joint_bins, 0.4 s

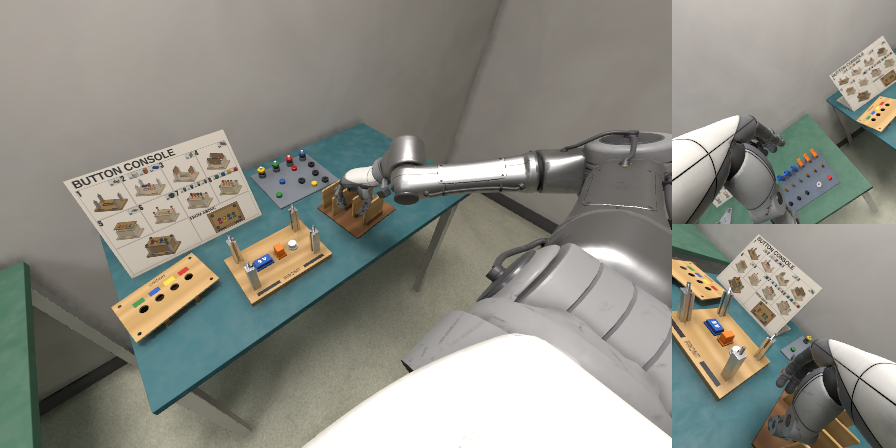R joints 8 84 -32 121 51 -36 33, 537 -437 965, 5 2 -100, 95 32 5, 37, tips 14 24 134, 25 77 135, 7 77 135, -11 44 71. L joints -13 88 68 123 102 -105 30, 367 530 1380, 0 0 -100, -100 0 0, 104, tips 9 10 133, 25 -112 135, 7 -113 135, -11 -113 131. Torso joints 814. Base. Head -38 47. Camera 115 -49 1513, 54 -42 -73, -62 -79 0

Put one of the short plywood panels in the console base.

134 130 126 82 155 142 113 89 128 128 128 128 128 128 128 128 128 128 128 128 128 128 128 128 128 128 128 255 128 128 128 128 128 128 128 128 128 128 128 128 128 128 128 128 128 128
